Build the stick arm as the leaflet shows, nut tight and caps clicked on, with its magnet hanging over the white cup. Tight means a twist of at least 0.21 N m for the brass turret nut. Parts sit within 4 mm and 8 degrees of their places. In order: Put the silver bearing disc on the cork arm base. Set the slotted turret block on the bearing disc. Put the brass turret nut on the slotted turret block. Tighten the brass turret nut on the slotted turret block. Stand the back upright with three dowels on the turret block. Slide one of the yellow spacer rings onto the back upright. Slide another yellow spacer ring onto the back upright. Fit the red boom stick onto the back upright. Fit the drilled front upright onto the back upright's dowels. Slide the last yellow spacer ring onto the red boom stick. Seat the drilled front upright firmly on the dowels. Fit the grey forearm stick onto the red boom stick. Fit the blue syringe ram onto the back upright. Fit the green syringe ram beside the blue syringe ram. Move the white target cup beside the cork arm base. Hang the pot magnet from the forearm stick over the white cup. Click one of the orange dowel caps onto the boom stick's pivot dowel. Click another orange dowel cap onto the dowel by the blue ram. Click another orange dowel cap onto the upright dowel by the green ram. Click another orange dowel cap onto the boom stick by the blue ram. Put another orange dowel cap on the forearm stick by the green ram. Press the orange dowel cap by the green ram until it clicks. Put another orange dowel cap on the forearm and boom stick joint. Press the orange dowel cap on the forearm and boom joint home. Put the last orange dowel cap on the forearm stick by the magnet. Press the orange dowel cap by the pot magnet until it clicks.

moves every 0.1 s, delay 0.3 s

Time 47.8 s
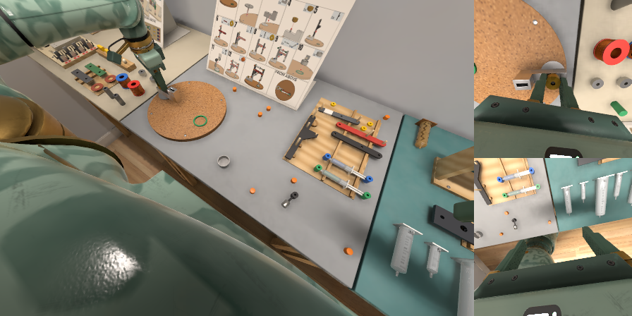C563 R577552249500600500583500444110e624518198 L434600371500600502435499576026e387538315 E534563

L500499499499523500500
L499500499499547500500
L499500499500555501500
L499500499500555501500
L500500499500555501500
L500500499500555501500
L500500499500555501500
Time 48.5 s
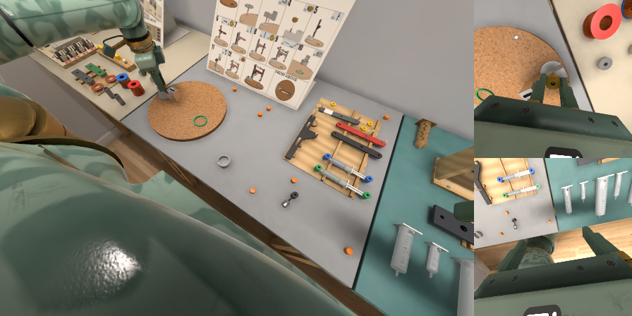C563 R577552249500600500583500444110e623518198 L434600371500600502485498599026e388538315 E534563

L500500499500556501500
L500500499500555501500
L500500499500555501500
L500500499500556501500
L500500499500556501500
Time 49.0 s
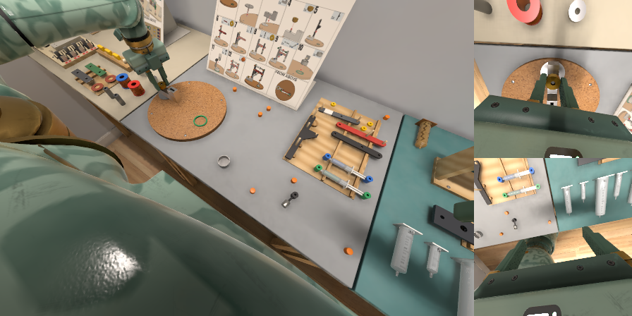C563 R577552249500600500583500444110e624518198 L434600371501600501578499562026e388538315 E534563

L500500499500555501500
L500500499500555501500
L500500499500555501500
L499500499501552501500
L499500499501532501500
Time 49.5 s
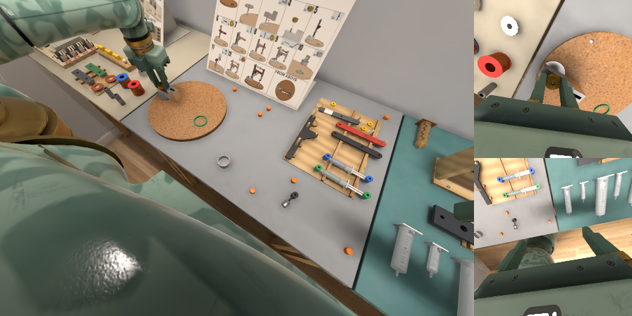C563 R577552249500600500583500444110e624518198 L434600371501600501593500463026e388538316 E534563

L499500499500511501500
hold
hold
L499500499500500501514
hold
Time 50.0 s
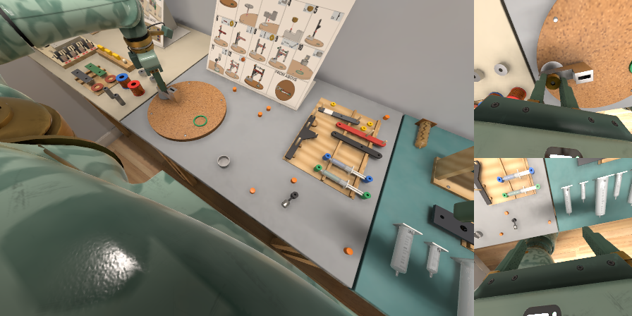C563 R577552249500600500583500444110e624518198 L434600371501600501547500412026e388538315 E534563

hold
hold
L500499499500496500500
L500499499500477500500
L500500500501456500500
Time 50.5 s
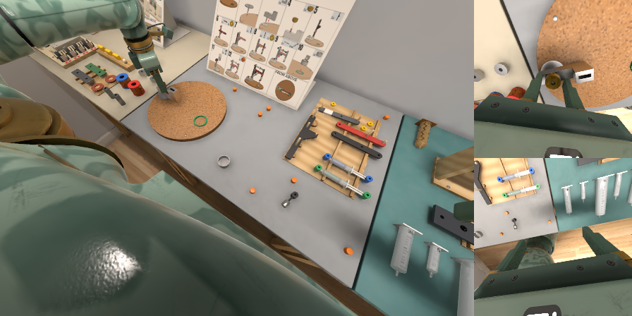C563 R577552249500600500583500444110e624518198 L434600371500600501547501412040e388538316 E534563

L500500500501447500500
L500499500500446499500
L500499499500446499500
L500500499500446500500
L500500500500446500500
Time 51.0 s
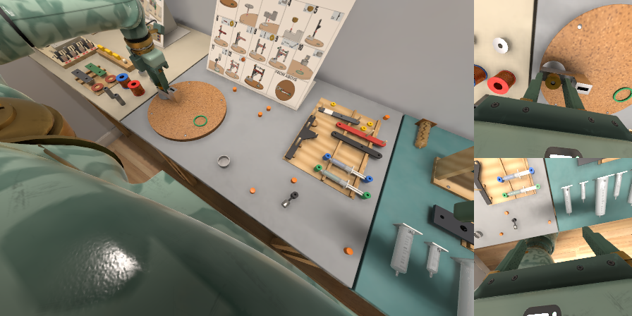C563 R577552249500600500583500444110e624518198 L434601371500600502586501449040e388538315 E534563

L500499500500446500500
L500499500500446500500
L500499500500446500500
L500500499501446499500
L499500499501446499500
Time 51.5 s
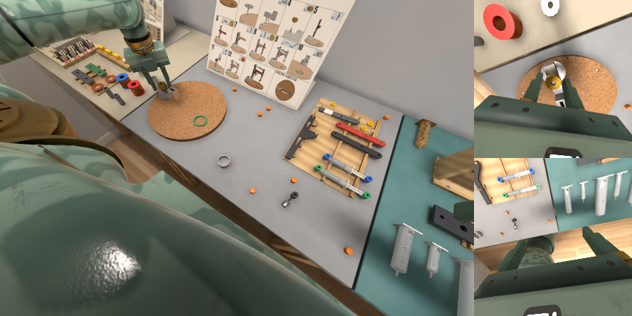C563 R577552249500600500583500444110e624518198 L434600371500600501588500547040e388538316 E534563

L499499499500446500500
L500499500499446500500
L501500500500446499500
L500500500500445499500
L499499499500446500500
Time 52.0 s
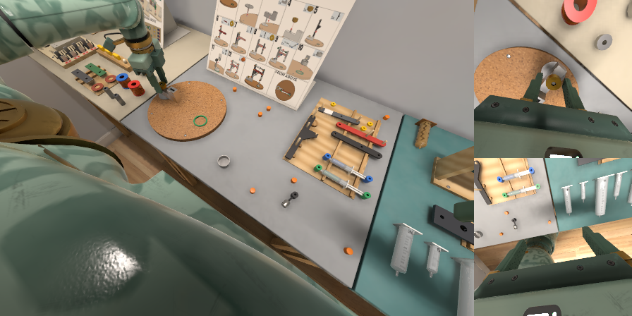C563 R577552249500600500583500444110e624518198 L434600371500600502505498600040e388538315 E534563

L500499499500446500500
L500500500500446500500
L500500500500446499500
L500499500501446499500
L500499499500446500500
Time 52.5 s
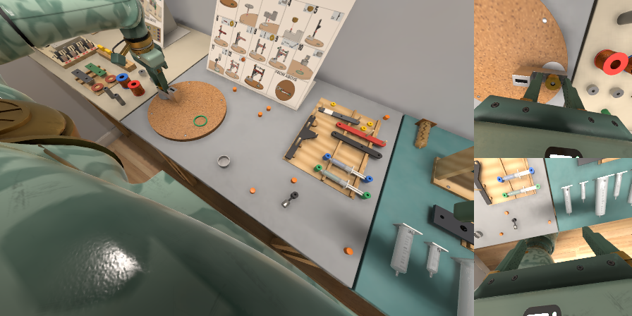C563 R577552249500600500583500444110e624518198 L434600371500600501417499556040e388538315 E534563

L500500499500446500500
L500500500500446499500
L500499500501446499500
L500499499500446500500
L500499499500446500500
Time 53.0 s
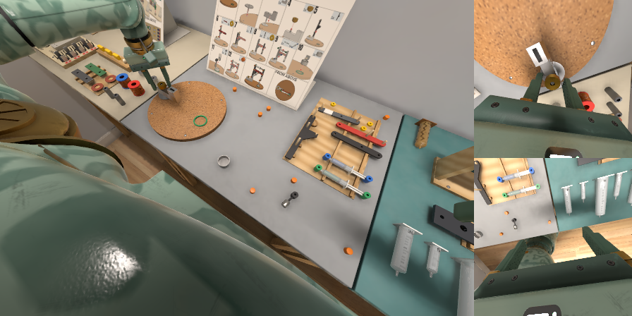C563 R577552249500600500583500444110e624518198 L434600371500600501409500458040e388538316 E534563

L500500500500450500460
L499500500500468500500
hold
hold
hold
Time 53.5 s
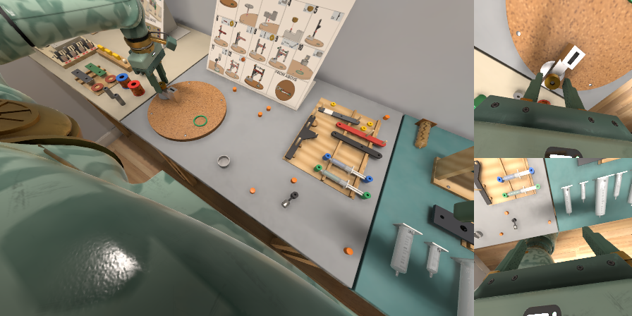C563 R577552249500600500583500444110e624518198 L434600371500600501487501401029e388538316 E534563

hold
L500500499500523500500
L500500499500546500500
L500500499500554500500
L500500499500555500500
L500500499500555500500
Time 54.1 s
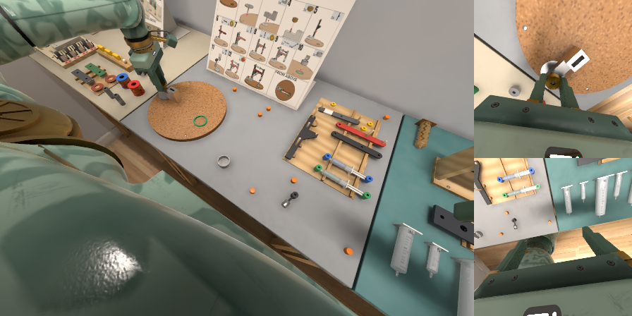C563 R577552249500600500583500444110e624518198 L434600371500600501483501401026e388538316 E534563

L500500498500555500500
L500500498500555501500
L500500498500555501500
L499500498500555501500
L499500498500555501500
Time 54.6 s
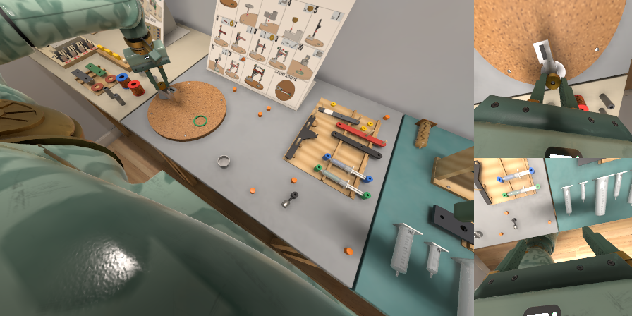C563 R577552249500600500583500444110e624518197 L434600372500600502407501462026e388538315 E534563

L499500498500555501500
L499500498500555501500
L499500499500555502500
L499500499500555502500
L499500499500555501500
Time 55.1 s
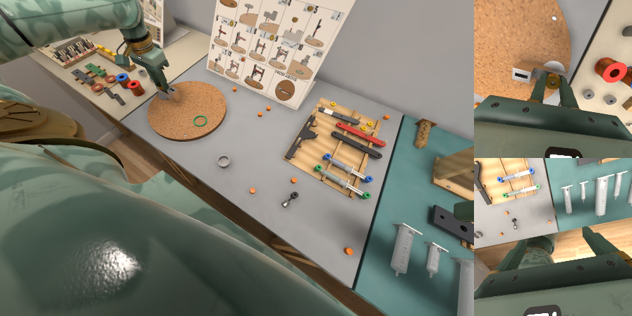C563 R577552249500600500583500444110e624518197 L434600371501600502420500560026e388538315 E534563

L499500499500556501500
L499500499501555501500
L499500499501555501500
L499500499501555501500
L499500499501555501500
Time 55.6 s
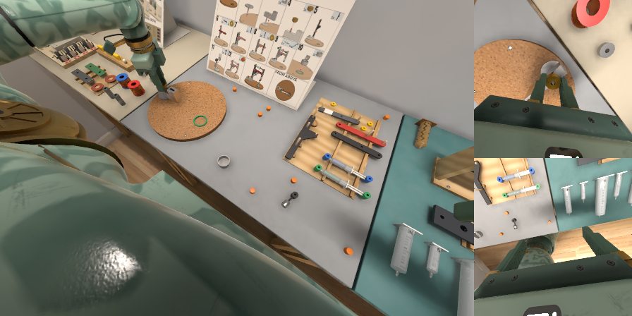C563 R577552249500600500583500444110e624518198 L434600371501600501510499599026e388538316 E534563

L499500499501555501500
L499500499501555501500
L499500499500555501500
L499500499500555501500
L499500499500554501500
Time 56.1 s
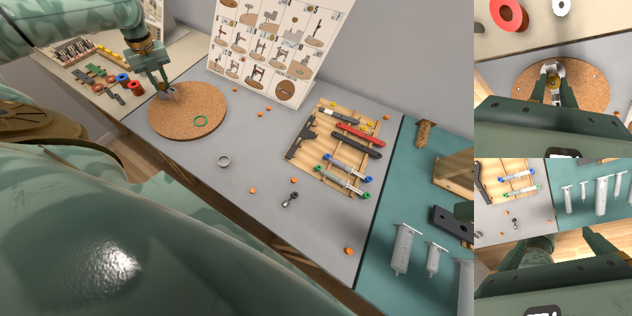C563 R577552249500600500583500444110e624518198 L434600371500600501591499542026e388538316 E534563

L499500499500554501500
L499500499500554501500
L500499499500551501500
L500499499500532501500
L500499499501511501500
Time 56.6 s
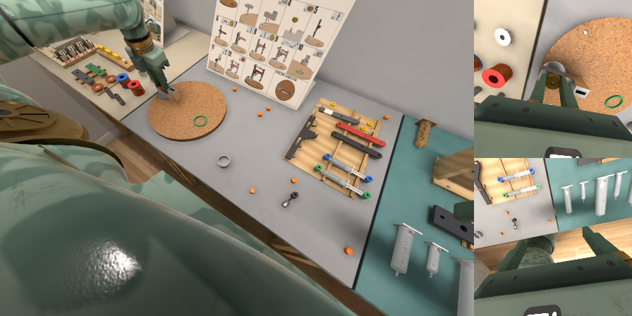C563 R577552249500600500583500444110e624518198 L434601371500600501583500444026e388538315 E534563

L500499499501502501500
hold
L500499499500500501514
hold
hold
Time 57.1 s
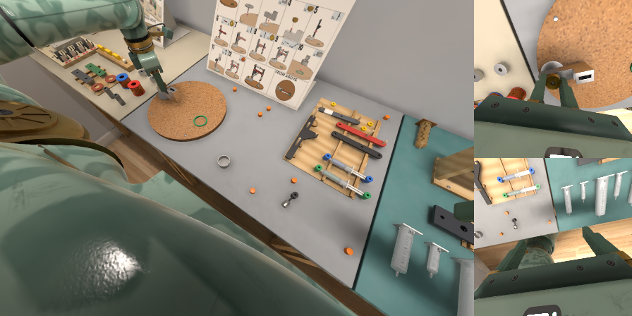C563 R577552249500600500583500444110e624518197 L434601371500600501547501412026e388538315 E534563

hold
L499500500501496500500
L500500500501477499500
L500500499500457499500
L500499499500448500500
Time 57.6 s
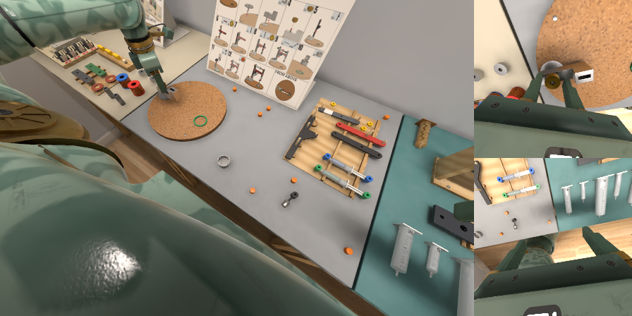C563 R577552249500600500583500444110e624518198 L434600371499600501547501412040e388538316 E534563

L500499500500446500500
L500499500500446499500
L500500500500446499500
L499500499500446500500
L500500499500446500500
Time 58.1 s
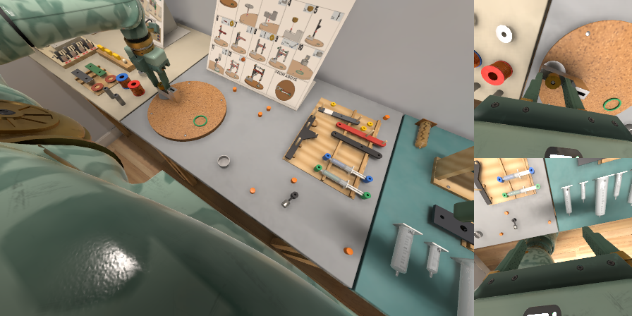C563 R577552249500600500583500444110e624518198 L434600371500600501594501467040e388538316 E534563

L500499500500446500500
L500499500500446500500
L500500500500446500500
L500500499500446500500
L500499499500445500500
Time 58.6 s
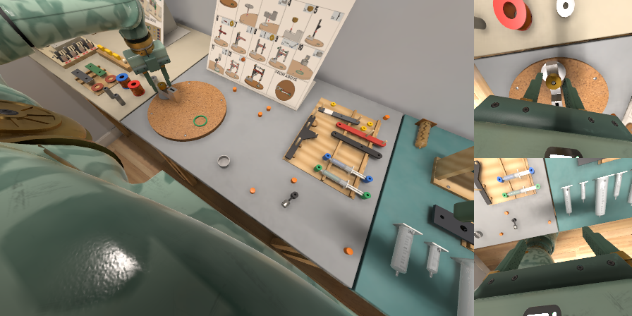C563 R577552249500600500583500444110e624518198 L434601371500600501577499564040e388538316 E534563

L500499500501446499500
L500500500501446499500
L499499499500446500500
L499499499500446500500
L500500500500446499500
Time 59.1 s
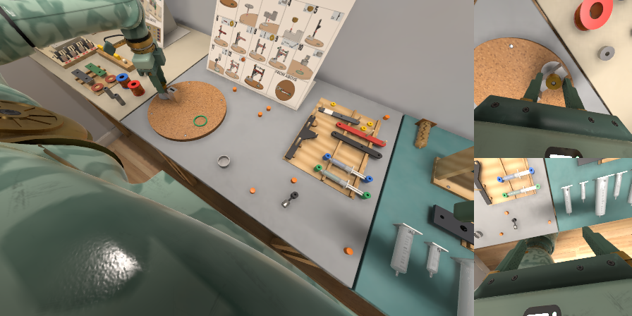C563 R577552249500600500583500444110e624518198 L434601371500600502485498599040e388538315 E534563

L500500500500446499500
L500499500500446499500
L500499500500446500500
L500500499500446500500
L500500499500446499500
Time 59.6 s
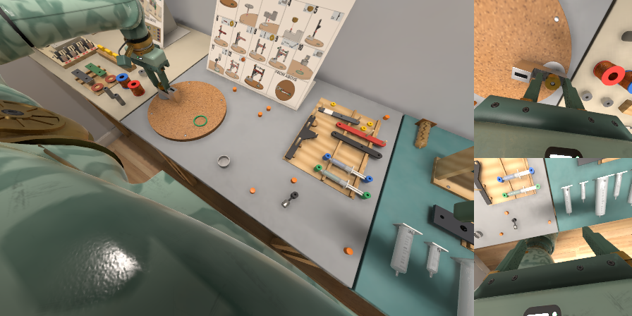C563 R577552249500600500583500444110e624518198 L434601371500600501407499538040e388538315 E534563

L500499500501446499500
L500499500500445500500
L500500499500446500500
L500500500500446499500
L500499500501450499460
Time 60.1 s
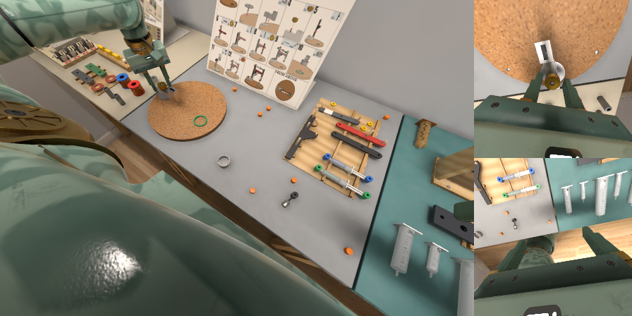C563 R577552249500600500583500444110e624518198 L434600371500600502420501440040e388538315 E534563

L500499499501469500500
L499499499500489500500
hold
hold
hold
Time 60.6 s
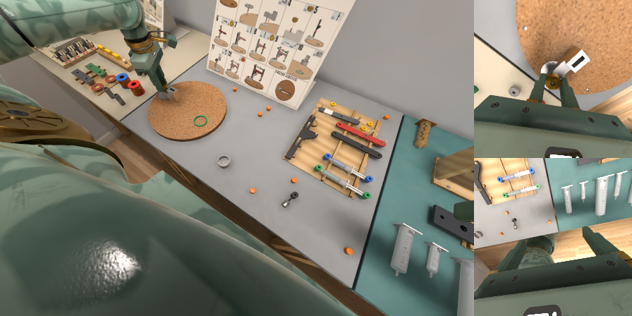C563 R577552249500600500583500444110e624518197 L434601371500600502495502400027e388538315 E534563

L500499499500524501500
L500500499500547501500
L500500499500554500500
L500500499499554500500
L500500499499554501500
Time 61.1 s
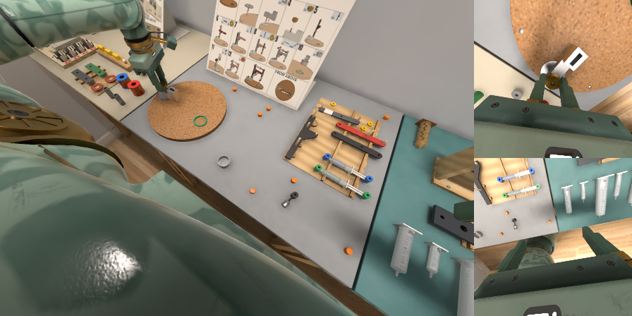C563 R577552249500600500583500444110e624518197 L434601371500600502473502404027e388538315 E534563

L499499499500554501500
L499499499500554500500
L499499499500555501500
L499499499500555501500
L499500499500554501500
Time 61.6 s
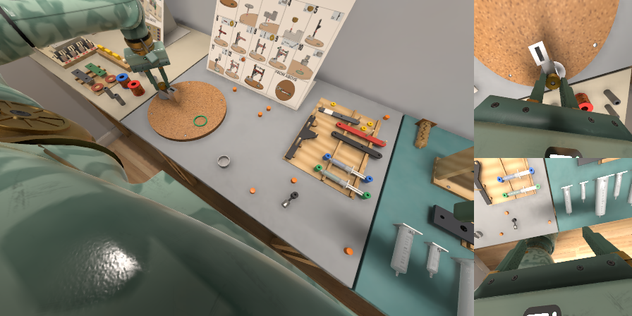C563 R577552249500600500583500444110e624518198 L434601372500600502404500473027e388538315 E534563

L499500499500554501500
L499500499499554501500
L499500499500554501500
L500500499500554501500
L499500499500555501500
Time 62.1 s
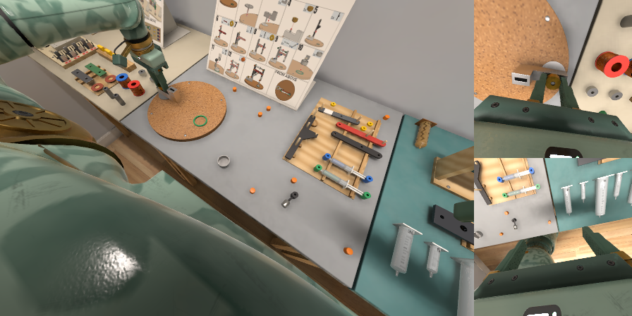C563 R577552249500600500583500444110e624518198 L434601372500600502427499569026e388538315 E534563

L499500499500555501500
L499500499500554501500
L499500499500554501500
L499500499500554501500
L499500499501554501500
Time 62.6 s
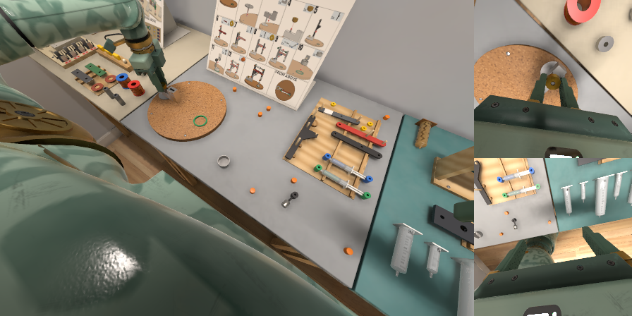C563 R577552249500600500583500444110e624518198 L434601372500600501521499598026e388538315 E534563

L499500499501554501500
L499500499500554501500
L499500499500554501500
L499500499500555501500
L499500499500555501500
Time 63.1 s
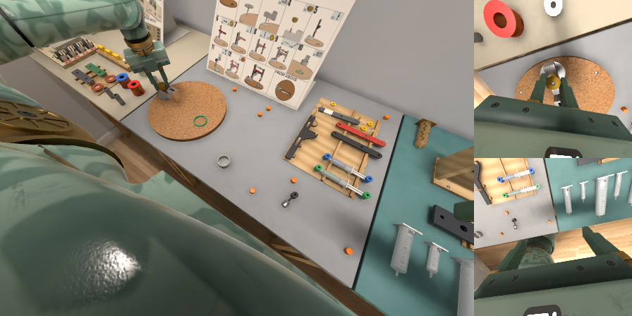C563 R577552249500600500583500444110e624518198 L434601372500600501595499533026e388538315 E534563

L499500499500554501500
L499500499500554501500
L499499499501551501500
L499499499501531501500
L499499499501511501500
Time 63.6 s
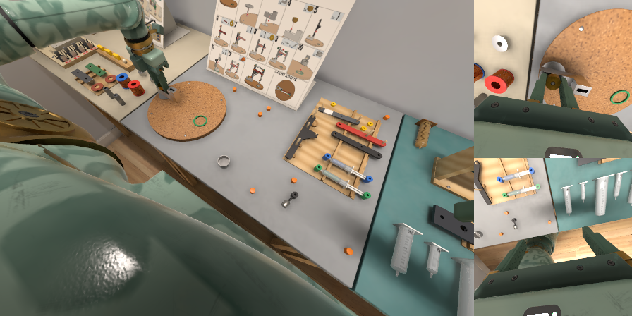C563 R577552249500600500583500444110e624518198 L434601372501600501577500436026e388538316 E534563

hold
hold
L500499499500500500500
hold
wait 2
L500499499500499500514
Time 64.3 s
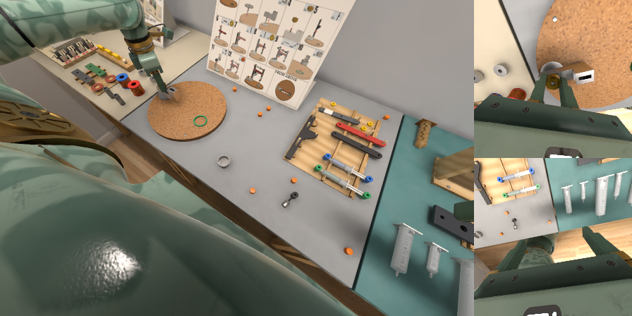C563 R577552249500600500583500444110e624518197 L434601372501600501546501411026e388538316 E534563

hold
L499499500500498500500
L499500500501481501500
L499500499501459501500
L500499499500448500500
L500499500500446499500
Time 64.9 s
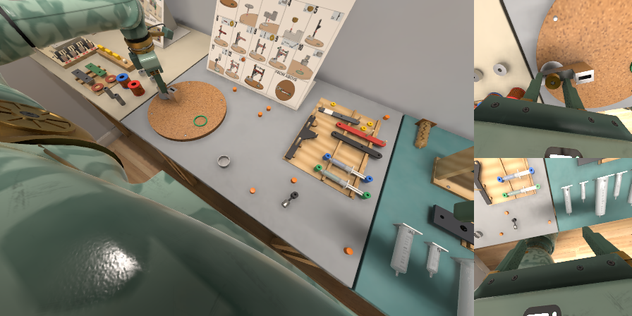C563 R577552249500600500583500444110e624518198 L434601372500600501551501414040e388538316 E534563

L500500500500446499500
L500500499500446500500
L500500499500446500500
L500499500500446500500
L500499500500446500500
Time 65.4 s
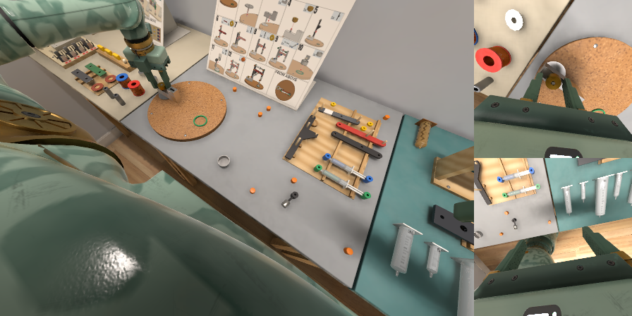C563 R577552249500600500583500444110e624518198 L434601371500600501600500494040e388538315 E534563

L500500500501446500500
L500500499501446500500
L500499499500446499500
L500499500500445499500
L499499500500446500500
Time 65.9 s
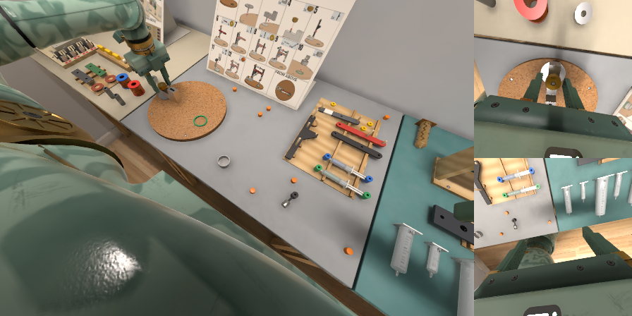C563 R577552249500600500583500444110e624518198 L434601371499600502557499582040e388538316 E534563

L500500499500446500500
L500500499500446499500
L500500500500446499500
L500499500500446500500
L500499499500446500500
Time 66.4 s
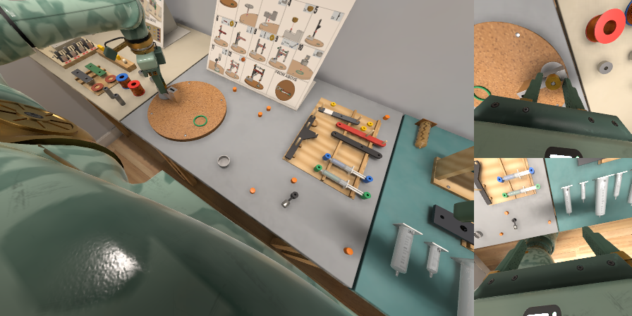C563 R577552249500600500583500444110e624518198 L434601371500600502459498591040e388538316 E534563

L500499499500446499500
L500499500500446499500
L500500500500446500500
L500500500500446500500
L500499500501446500500
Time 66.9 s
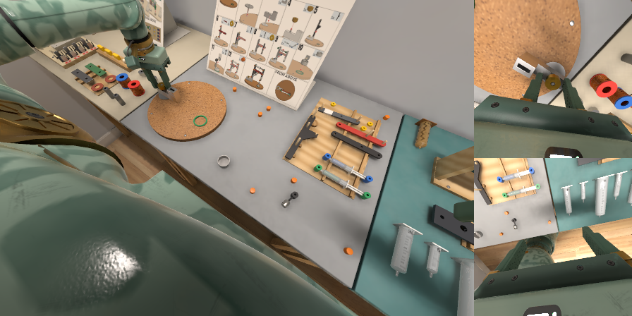C563 R577552249500600500583500444110e624518198 L434601371500600501401500512040e388538316 E534563

L499499499501446500500
L499500499500446499500
L500500500500445499500
L500499500500447500460
L500499499500464500500
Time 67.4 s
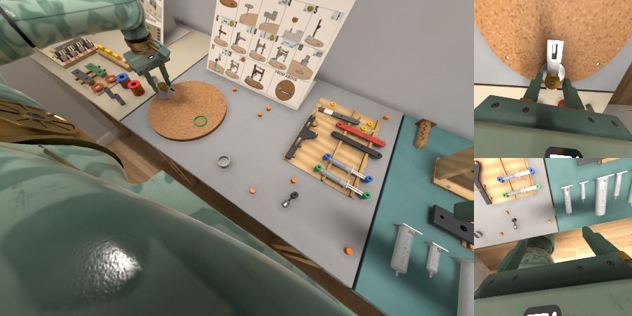C563 R577552249500600500583500444110e624518198 L434601371499600502438501422040e388538316 E534563

hold
L500500499501498500500
hold
hold
L500500499500523500500
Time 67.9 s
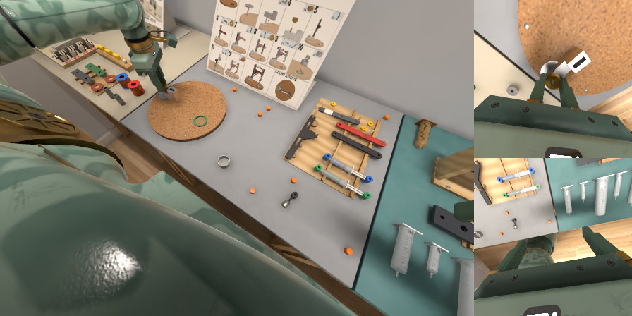C563 R577552249500600500583500444110e624518197 L434601371500600501497501400027e388538316 E534563

L500500499500546500500
L500500499499555500500
L500500499499555501500
L500500498500555501500
L500500498500555501500
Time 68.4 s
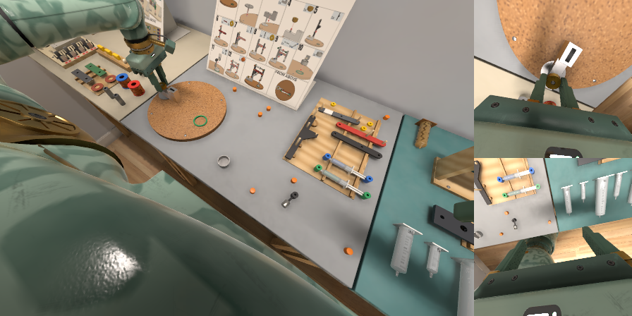C563 R577552249500600500583500444110e624518198 L434601372500600502455502411026e388538315 E534563

L500500498499554501500
L500500498499554501500
L500500498499555501500
L499500498500555501500
L499500498500555501500
